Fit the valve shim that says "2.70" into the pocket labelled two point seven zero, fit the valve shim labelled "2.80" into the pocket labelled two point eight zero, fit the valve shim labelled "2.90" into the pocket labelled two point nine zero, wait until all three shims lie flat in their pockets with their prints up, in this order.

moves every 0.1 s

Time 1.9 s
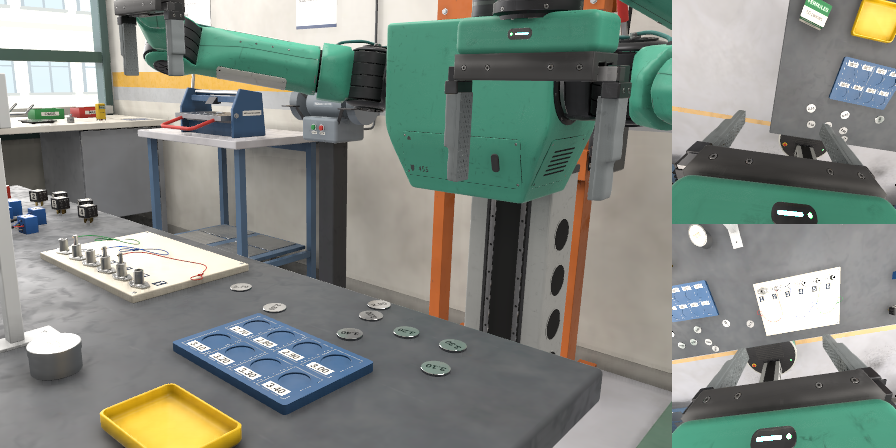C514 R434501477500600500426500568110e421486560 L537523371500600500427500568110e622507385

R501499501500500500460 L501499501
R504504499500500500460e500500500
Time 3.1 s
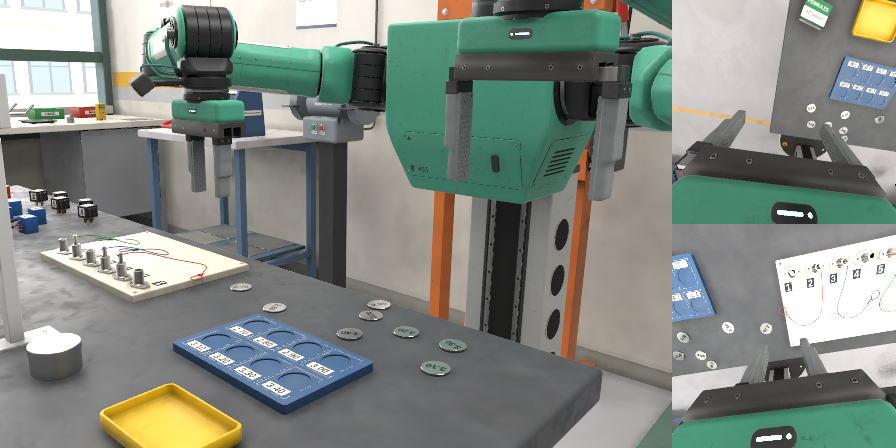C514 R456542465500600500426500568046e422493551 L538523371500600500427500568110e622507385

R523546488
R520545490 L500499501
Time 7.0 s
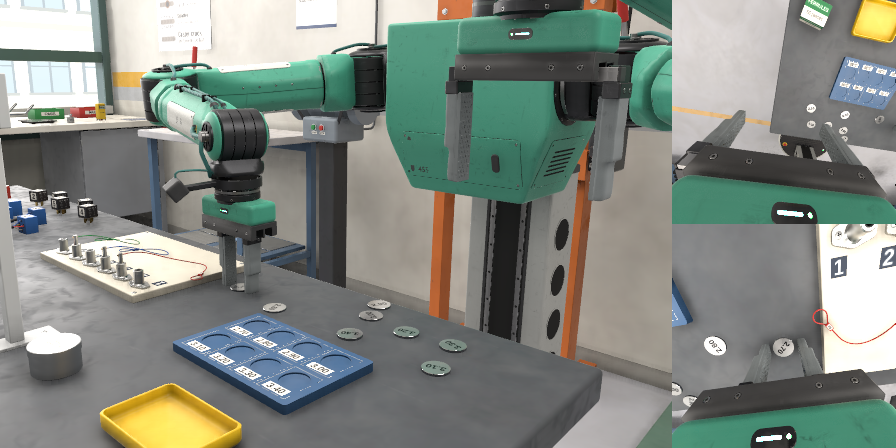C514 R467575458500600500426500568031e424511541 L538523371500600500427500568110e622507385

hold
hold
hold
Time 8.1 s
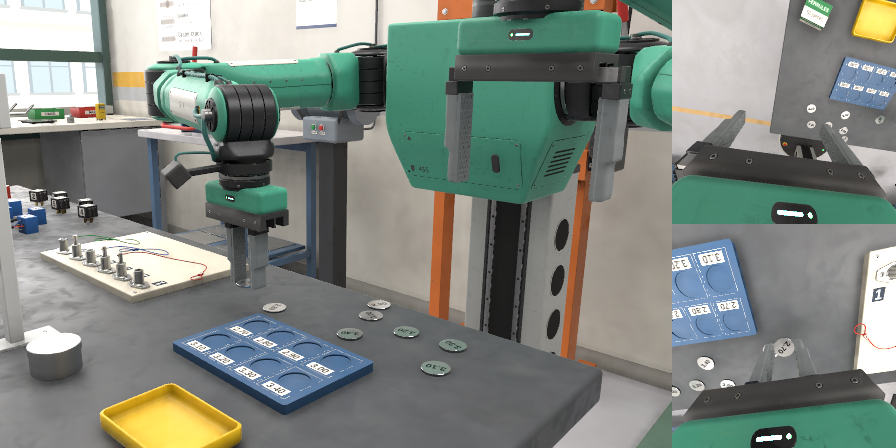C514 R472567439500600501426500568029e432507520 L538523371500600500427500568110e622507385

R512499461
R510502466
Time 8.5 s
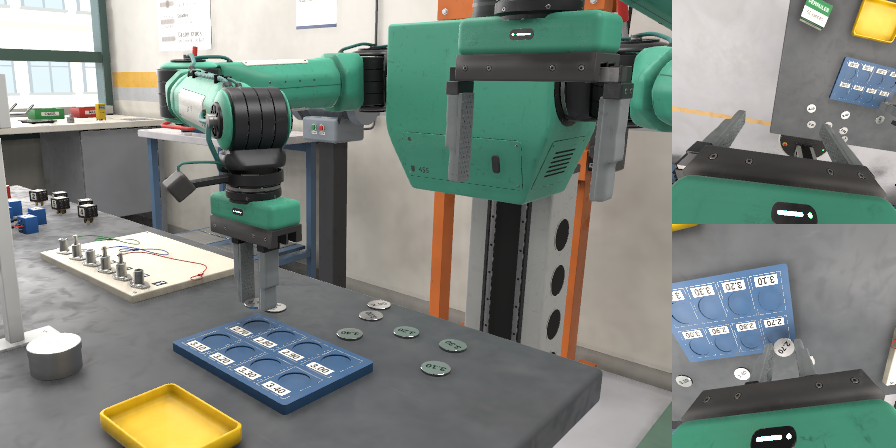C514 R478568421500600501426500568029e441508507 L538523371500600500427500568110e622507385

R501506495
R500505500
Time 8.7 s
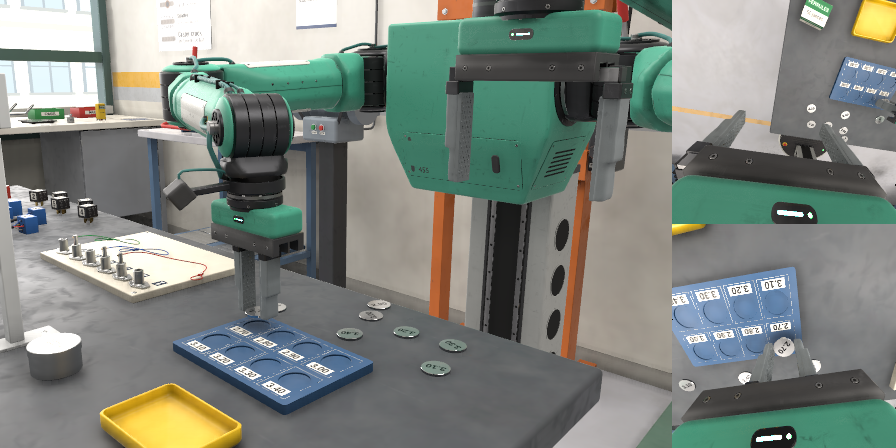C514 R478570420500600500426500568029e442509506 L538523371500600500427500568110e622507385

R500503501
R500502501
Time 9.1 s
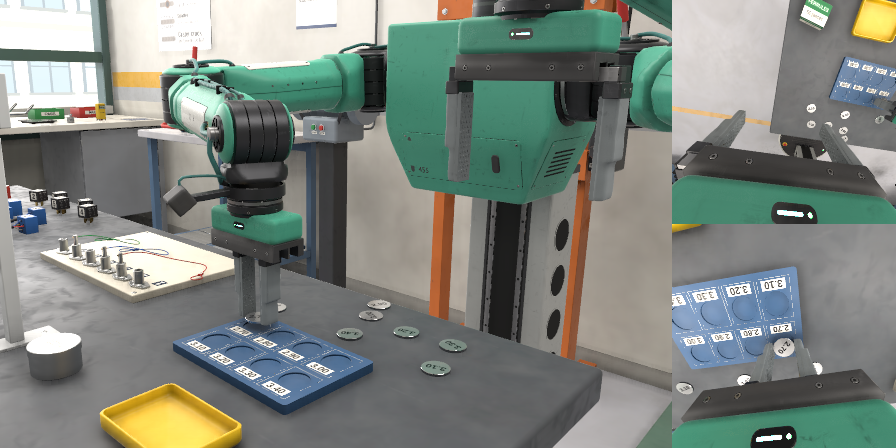C514 R478571419500600500426500568029e443509506 L538523371500600500427500568110e622507385

hold
R500499501
R500501500
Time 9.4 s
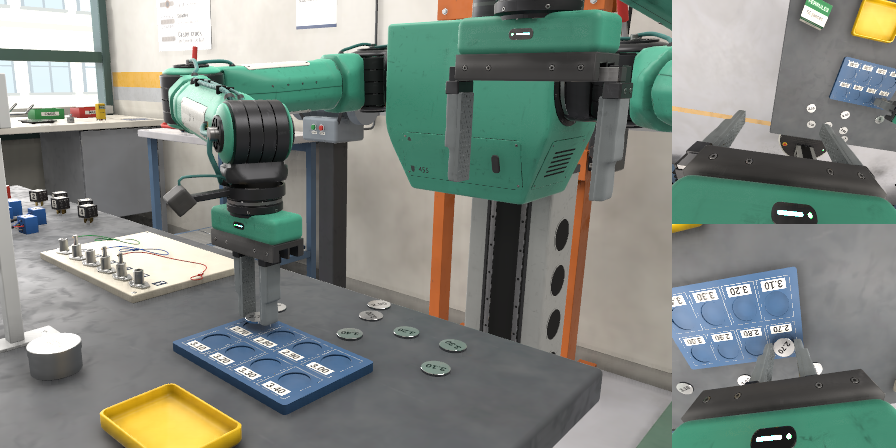C514 R478571419500600500426500568029e443509506 L538523371500600500427500568110e622507385

R500504499
R500504499
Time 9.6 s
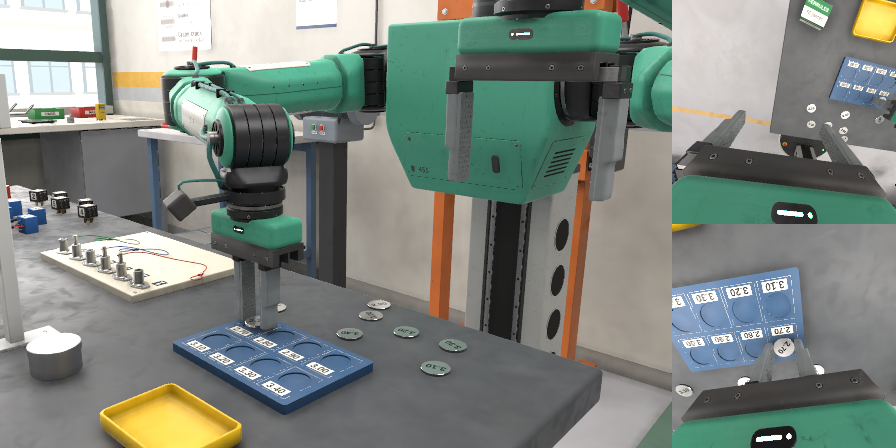C514 R478572419500600500426500568029e443510505 L538523371500600500427500568110e622507385

R500502500
R500501501
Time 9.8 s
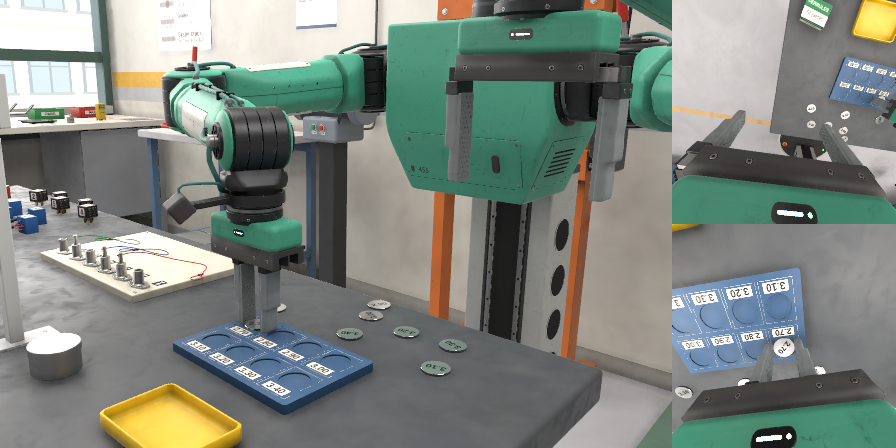C514 R478573418500600500426500568029e443510505 L538523371500600500427500568110e622507385

R500501502
R500501502
R500499501
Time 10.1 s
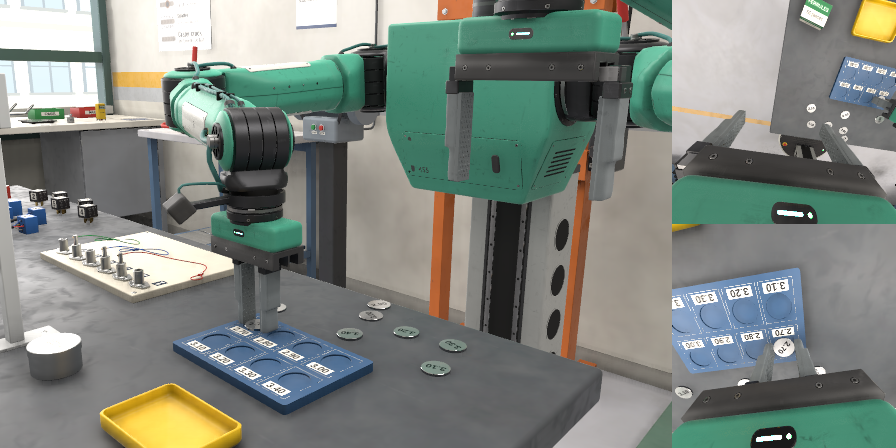C514 R478573418500600500426500568029e443511505 L538523371500600500427500568110e622507385

hold
hold
R500499502
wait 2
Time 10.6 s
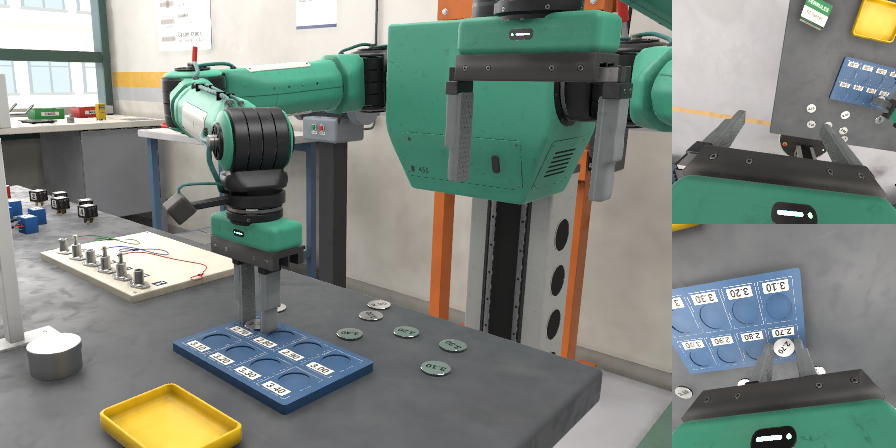C514 R478573419500600500426500568029e443511505 L538523371500600500427500568110e622507385

R500499502500500500510
R500499502500500500505
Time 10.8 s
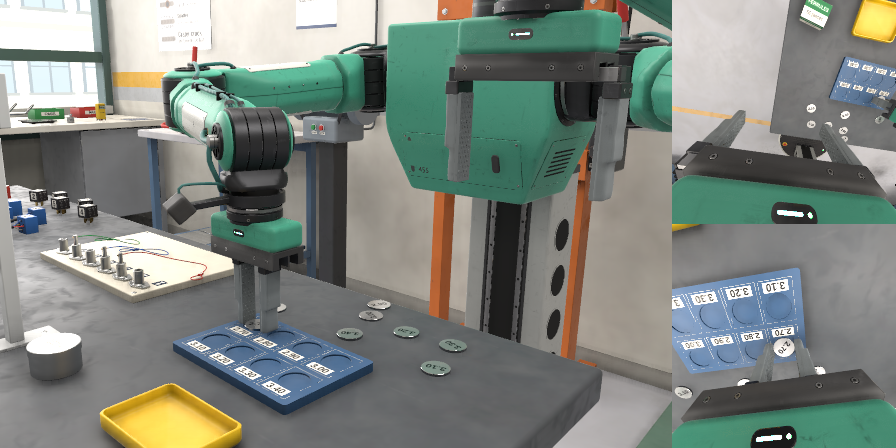C514 R478573419500600500426500568029e443511505 L538523371500600500427500568110e622507385

hold
hold
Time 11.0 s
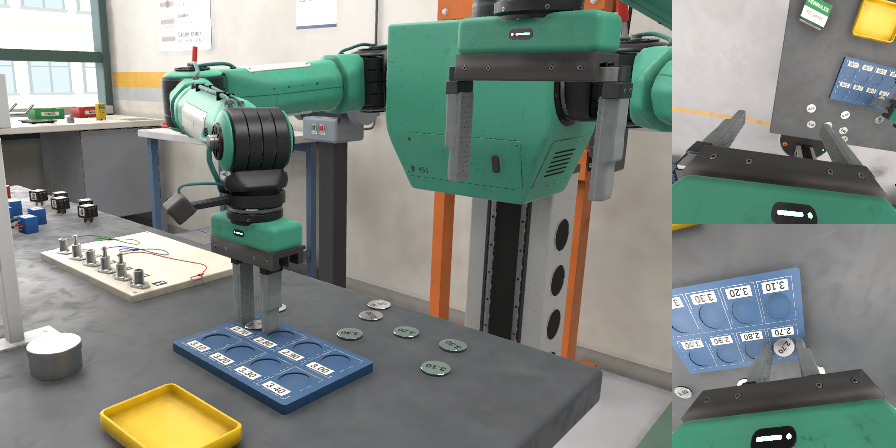C514 R478573419500600500426500568034e443511505 L538523371500600500427500568110e622507385

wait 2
R499498502
R498498503
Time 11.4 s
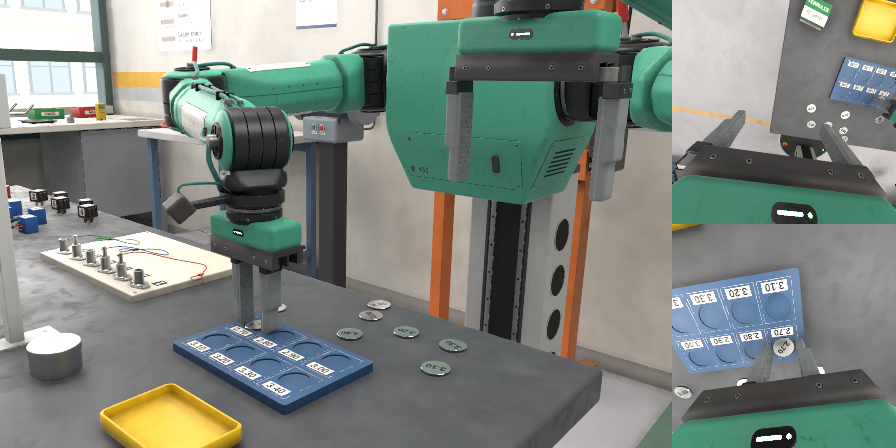C514 R478573419500600500426500568034e443511505 L538523371500600500427500568110e622507385

R497498504
R498498503
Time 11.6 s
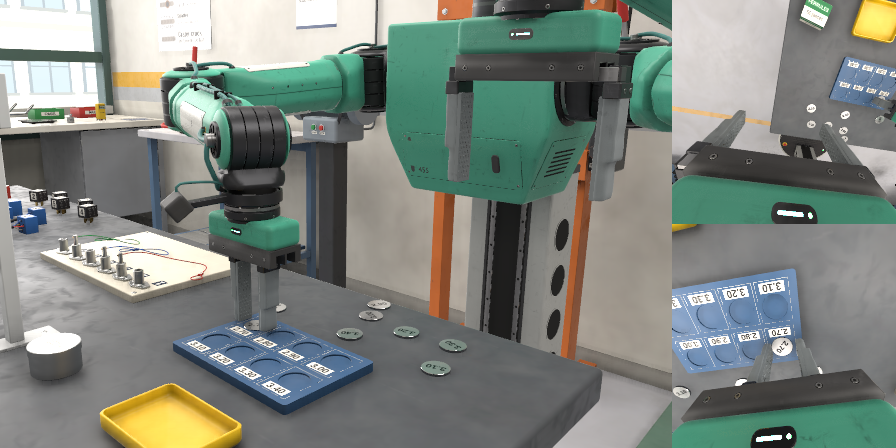C514 R477573419500600500426500568034e443510506 L538523371500600500427500568110e622507385

R500497502
R500495501
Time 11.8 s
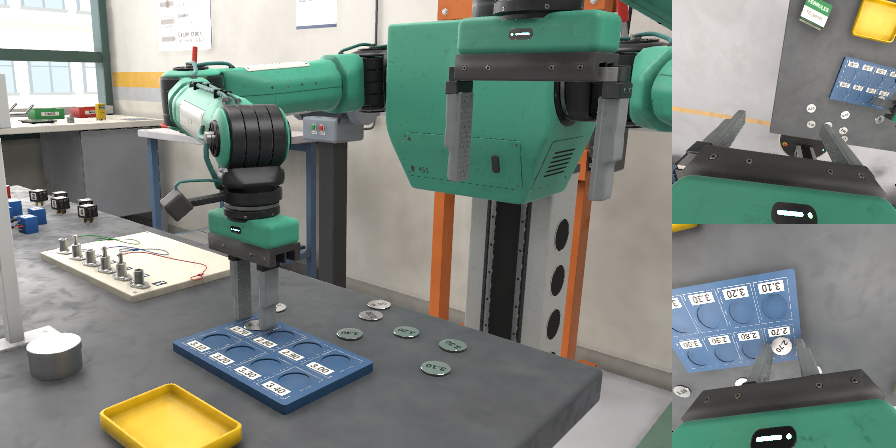C514 R477572420500600500426500568034e442510506 L538523371500600500427500568110e622507385

R500494501
R500495502
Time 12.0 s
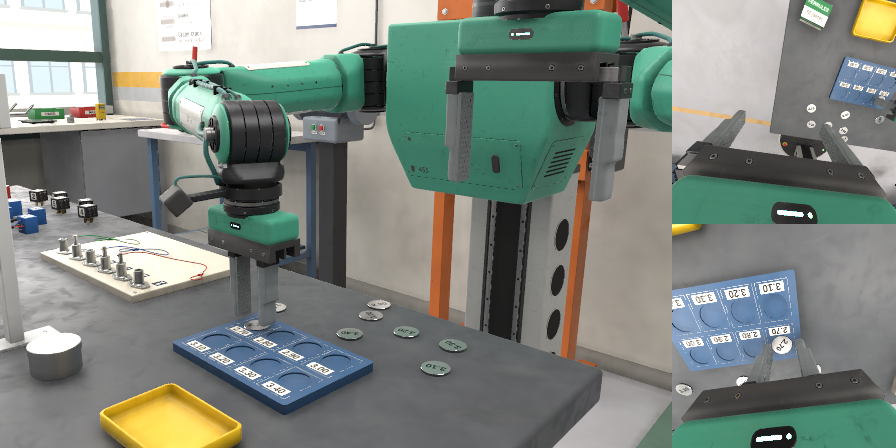C514 R477571419500600500426500568034e442510506 L538523371500600500427500568110e622507385

hold
R500499501
hold
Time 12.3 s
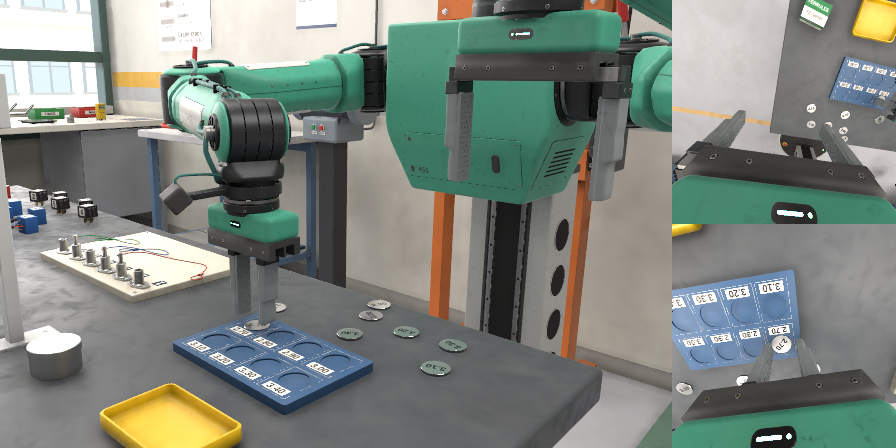C514 R477571420500600500426500568034e442510506 L538523371500600500427500568110e622507385

R501498502500501500500
R501492504500503500500
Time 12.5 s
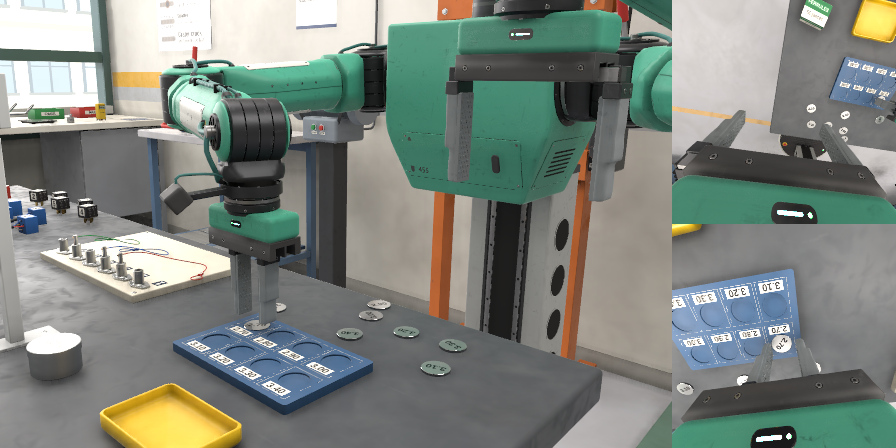C514 R477570420500600500427500568034e442510506 L538523371500600500427500568110e622507385

R501485509500505500511
R505485523500510500500
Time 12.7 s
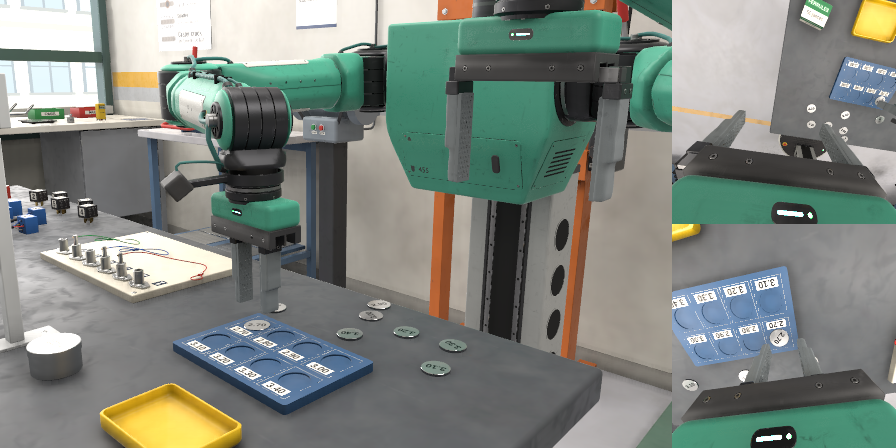C514 R478567422500600500431500572045e441508507 L538523371500600500427500568110e622507385

R508490537500514500500
R508500541499515500500e483500525
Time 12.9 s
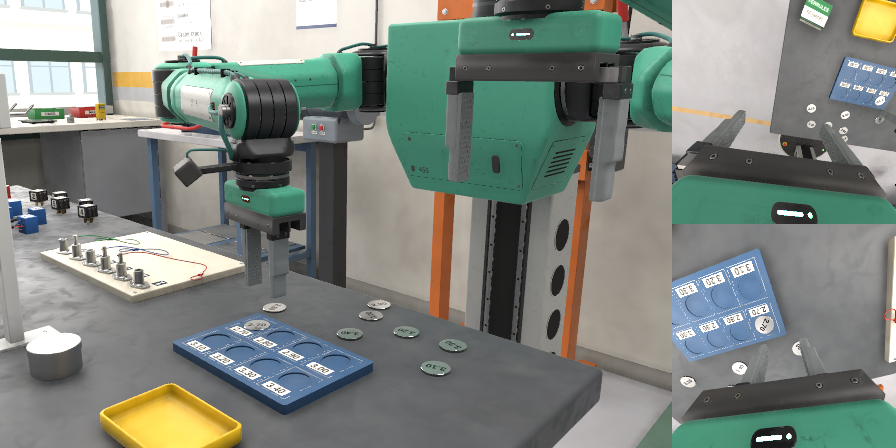C514 R479565429500600500437500578045e437508512 L538523371500600500427500568110e622507385

R507510536500515500500
R505516523501513500500
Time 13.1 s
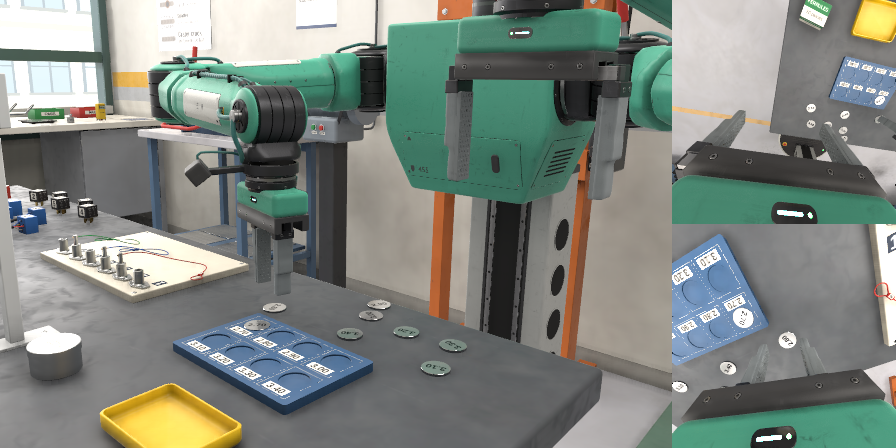C514 R481568438500600500449500586045e434508518 L538522371500600500427500568110e622507385

R502517510501509500500
R501512504500505500500
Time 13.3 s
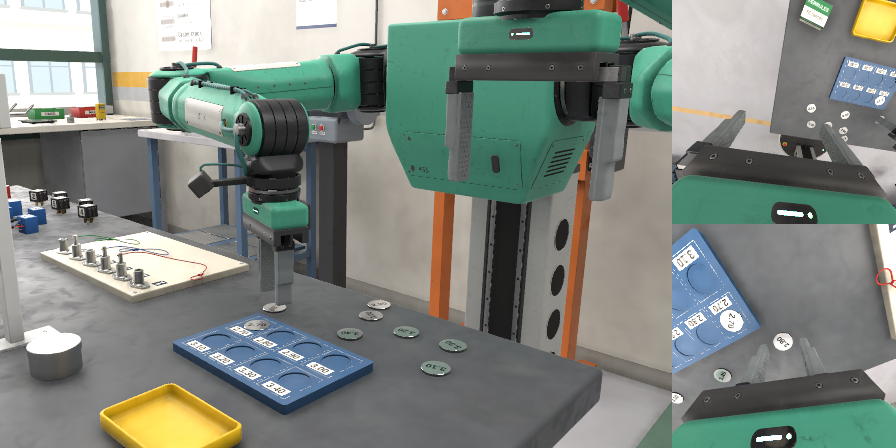C514 R481572439500600500454500589045e434510519 L538523371500600500427500568110e622507385

R500506502
R500503502
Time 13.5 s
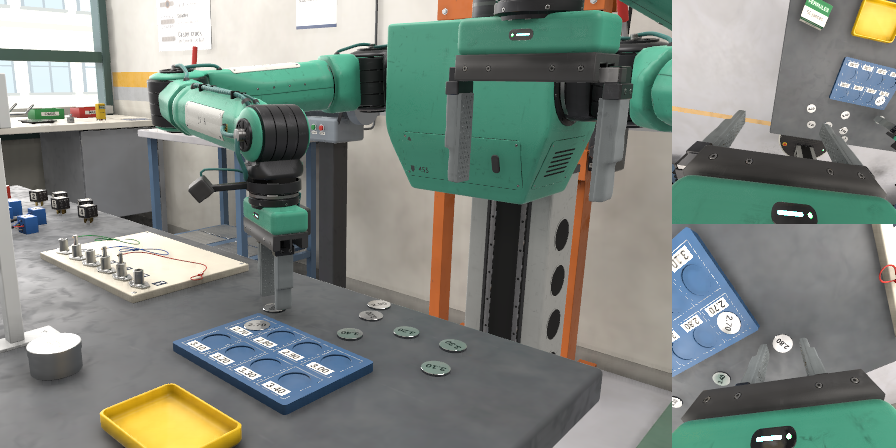C514 R481573439500600500455500589045e434511519 L538523371500600500427500568110e622507385

hold
R500500501
hold
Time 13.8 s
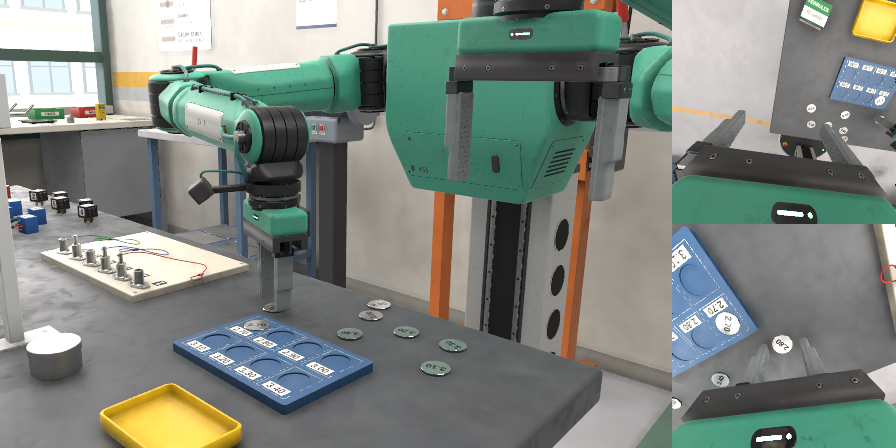C514 R481574439500600500455500589045e434512519 L538523371500600500427500568110e622507385

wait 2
R500500501
R500501499
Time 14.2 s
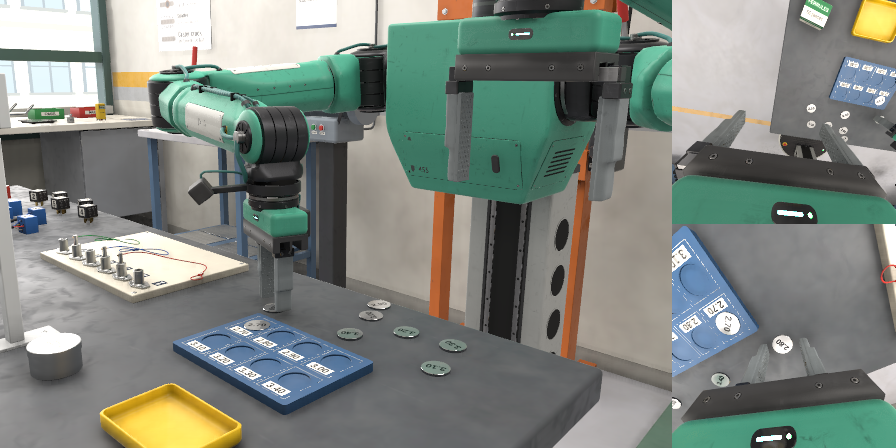C514 R481574439500600500454500589045e434512519 L538523371500600500427500568110e622507385

R500502499
R500502500
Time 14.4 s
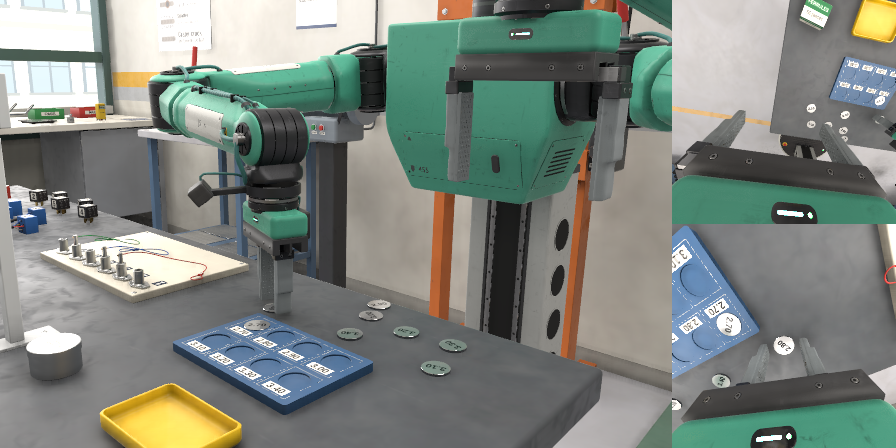C514 R481574438500600500454500589045e434512519 L538523371500600500427500568110e622507385

R500502501
R500502501
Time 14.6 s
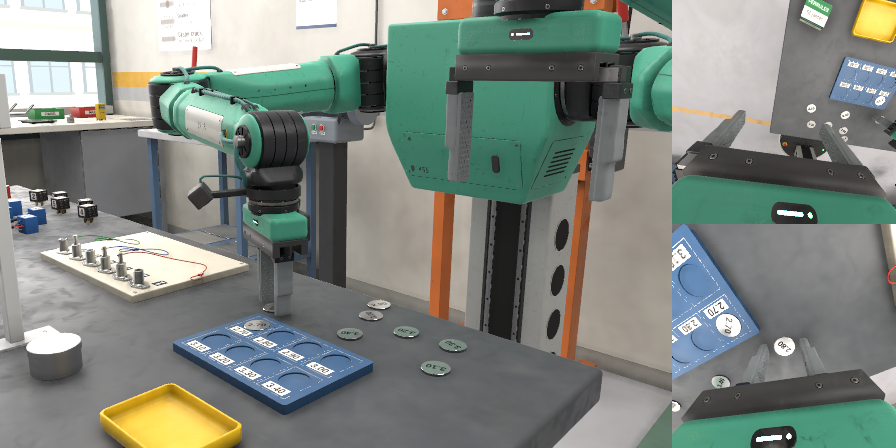C514 R481575438500600500454500589045e434512519 L538523371500600500427500568110e622507385

R500502501
R500501502
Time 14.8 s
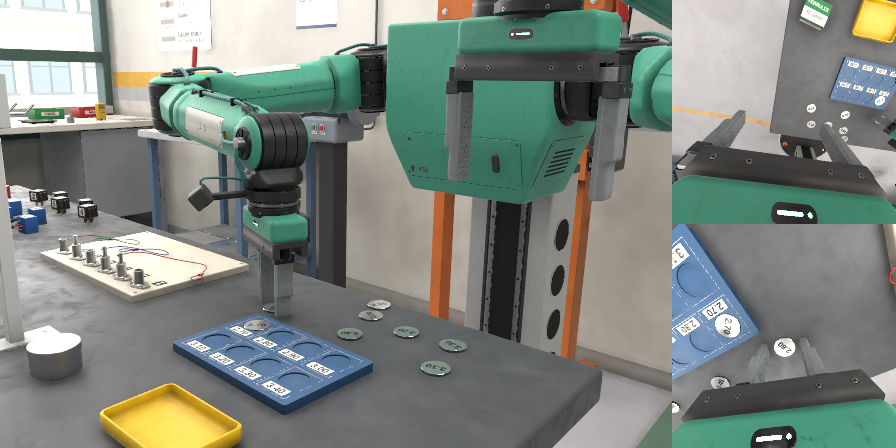C514 R481575438500600500454500589045e434513518 L538522371500600500427500568110e622507385

R500499501
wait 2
R500499502
hold
